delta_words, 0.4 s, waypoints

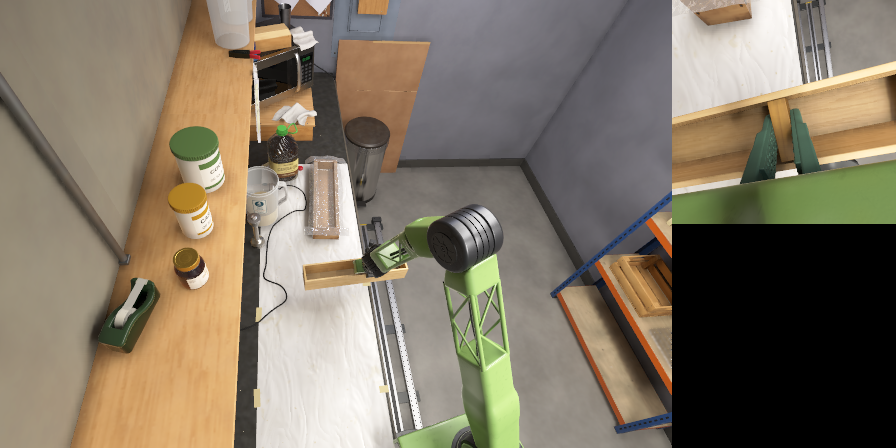R 212 1293 757, -7 91 41, 98 0 18, 17. Base. Camera 1443, 6 80 60, 100 -8 0

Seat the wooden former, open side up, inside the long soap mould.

R right 1 up 1 tipaway 0 close 16 B592482461
